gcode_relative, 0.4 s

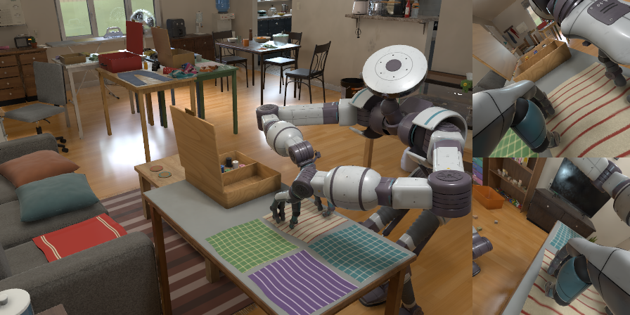R 523 52 23, 0 0 -100, -21 98 0, 18, tips 23 43 150, 30 80 153, 6 82 153. L 706 71 28, 1 -1 -100, -20 98 -1, 40, tips 21 -28 153, 30 -88 155, 6 -89 154. Base. Camera 1440 1294 915, -36 -84 -40, -91 41 -3

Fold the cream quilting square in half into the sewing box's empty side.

T1 G91 G1 X0.4 Y-0.5 Z3.9 A0.0 B0.0 C0.0 S40.9
T1 M100 (thumb) -1.3 -18.2 3.4
T1 M100 (index) 0.0 9.2 1.8
T1 M100 (middle) 0.0 7.4 1.3
T2 G91 G1 X0.0 Y0.0 Z0.0 A0.0 B0.0 C0.0 S40.4
